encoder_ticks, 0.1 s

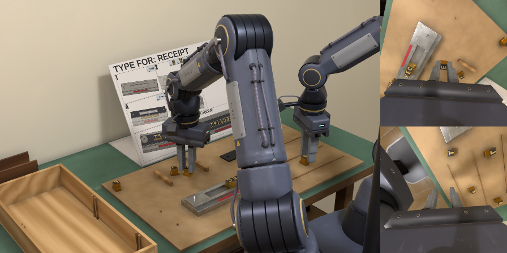R joints -4 9 8 128 -27 51 -37, 321 -188 98, 0 0 -100, 93 -38 0, 29. L joints -45 44 -38 92 7 56 128, 481 81 87, 0 -1 -100, 88 47 -1, 15. Torso joints 500. Base. Camera -537 820 803, 73 -53 -43, -60 -80 -2
2001,2145,2142,3504,1742,2631,1627,29,1537,2549,1618,3099,2133,2683,3508,15,500,0,0,2048

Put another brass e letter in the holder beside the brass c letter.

2001,2145,2141,3503,1741,2631,1627,29,1486,2519,1660,3167,2096,2655,3427,8,500,0,0,2048
